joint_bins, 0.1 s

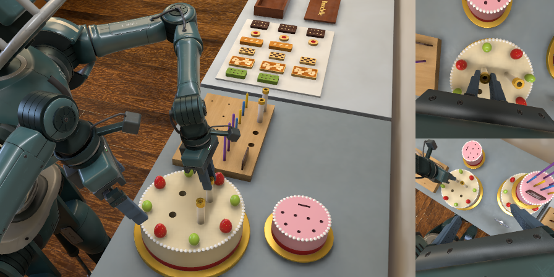R joints 125 73 -78 130 -64 96 -147, 327 -236 1250, 36 21 -91, 51 -86 0, 110. L joints 98 22 -102 106 -98 76 -108, 442 26 1012, 21 -5 -98, -24 -97 0, 21. Torso joints 455. Base. Camera 504 -745 1822, -6 75 -66, 100 9 0

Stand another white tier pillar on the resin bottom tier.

128 128 128 128 128 128 128 255 128 128 128 128 128 128 128 83 128 128 128 128
